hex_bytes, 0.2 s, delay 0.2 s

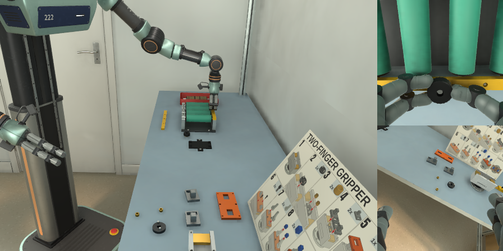R -333 403 688, 83 56 7, 35 -41 -84, 126, tips 0 -75 146, 12 74 147, -12 74 147. L 141 534 1424, 0 100 0, 5 0 100, 19, tips 0 20 129, 12 -16 130, -12 -16 130. Base. Camera 1406, 1 41 91, 100 -3 0

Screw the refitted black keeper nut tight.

80080080080080080000080080080080080080080080080080280379E800800800CA28008247FA8007D67F78007D77F5800800800
